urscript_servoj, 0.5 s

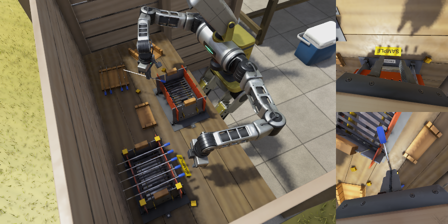R joints 105 27 -92 94 -77 94 -63, 442 -81 185, 0 -1 -100, 75 66 0, 4. L joints 100 76 -95 88 -82 85 -5, 452 442 133, 13 -13 -98, 29 95 -9, 42. Torso joints 326. Base. Camera 688 748 1096, -22 -51 -83, -90 44 -4
servoj([1.8264, 0.4670, -1.5984, 1.6477, -1.3398, 1.6453, -1.1074]) # right
rq_move(247) # right
servoj([1.7454, 1.3326, -1.6620, 1.5290, -1.4263, 1.4917, -0.0906]) # left
rq_move(158) # left
set_torso([0.326])
set_base([0.000, 0.000, 0.0000])

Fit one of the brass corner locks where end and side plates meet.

servoj([1.8657, 0.2283, -1.5281, 1.7118, -1.2712, 1.6374, -1.1640]) # right
rq_move(255) # right
servoj([1.5593, 1.3163, -1.6447, 1.1179, -1.2485, 1.1482, -0.6403]) # left
